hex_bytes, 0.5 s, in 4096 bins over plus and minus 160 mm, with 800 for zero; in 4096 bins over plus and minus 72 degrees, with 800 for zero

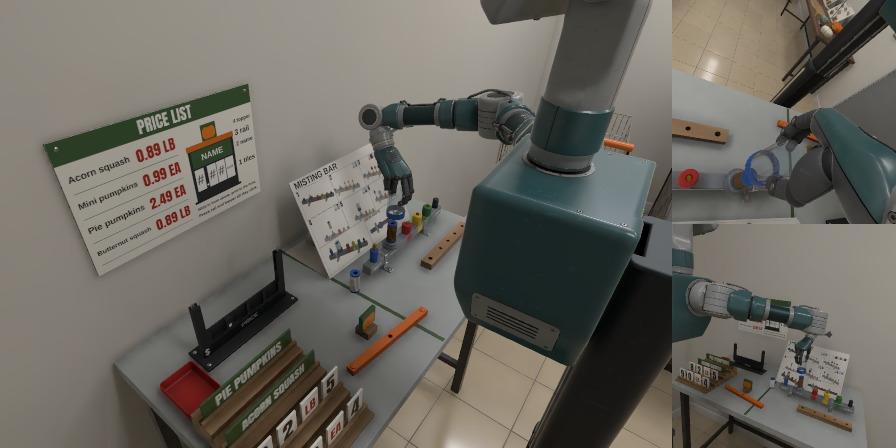R 170 602 1012, 1 100 1, 48 0 -88, 41, tips 15 19 124, 24 74 125, 6 75 125, -10 43 56, -22 42 51. Base. Camera 833, 0 57 82, 100 0 0

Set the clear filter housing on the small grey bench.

8169BC79D7FA7F8DA2BA0800800800800800800800800800800800800800800800800800800
